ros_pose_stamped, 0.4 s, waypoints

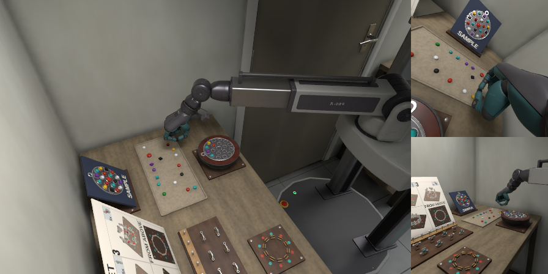R 767 -216 71, -3 -1 -100, 100 1 -3, 0, tips 18 37 104, 19 57 104, 7 33 76, -8 29 69, -17 31 61. Base. Camera 882 548 828, -21 -69 -69, -96 29 0
pose: {position: {x: 0.7670, y: -0.2163, z: 0.0710}, orientation: {x: -0.702, y: -0.712, z: 0.012, w: 0.007}}
gripper: {position: 0.0000}
thumb: {thumb_x: 0.0178, thumb_y: 0.0367, thumb_z: 0.1042}
index: {index_x: 0.0190, index_y: 0.0572, index_z: 0.1039}
middle: {middle_x: 0.0069, middle_y: 0.0328, middle_z: 0.0758}
ring: {ring_x: -0.0077, ring_y: 0.0292, ring_z: 0.0685}
little: {little_x: -0.0171, little_y: 0.0307, little_z: 0.0612}
base: {forward: 0.0000, left: 0.0000, turn_left: 0.000}

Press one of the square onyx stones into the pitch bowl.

pose: {position: {x: 0.6733, y: -0.1945, z: 0.0785}, orientation: {x: -0.688, y: -0.725, z: 0.023, w: 0.019}}
thumb: {thumb_x: 0.0184, thumb_y: 0.0391, thumb_z: 0.1020}
index: {index_x: 0.0200, index_y: 0.0533, index_z: 0.1019}
middle: {middle_x: 0.0069, middle_y: 0.0327, middle_z: 0.0756}
ring: {ring_x: -0.0079, ring_y: 0.0293, ring_z: 0.0674}
little: {little_x: -0.0165, little_y: 0.0309, little_z: 0.0619}
base: {forward: -0.0002, left: 0.0000, turn_left: 0.000}
